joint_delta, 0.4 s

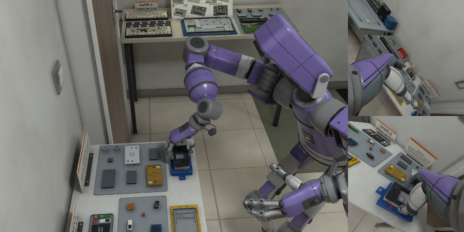R joints 147 54 -118 130 -122 83 -72, 493 -206 51, 0 1 -100, 89 -46 0, 51, tips 14 13 124, 23 79 125, 6 79 125, -10 43 56. L joints 92 50 -3 104 84 -89 88, 547 233 342, 18 -93 -31, -91 -28 31, 96, tips 15 12 123, 21 -106 124, 4 -106 125, -13 -107 122. Torso joints 311. Base. Camera 1032 613 1029, -41 -66 -63, -85 53 -1

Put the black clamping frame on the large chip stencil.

R497499499500496499502485t502519498i499492499m501490498r500500500 B500500500
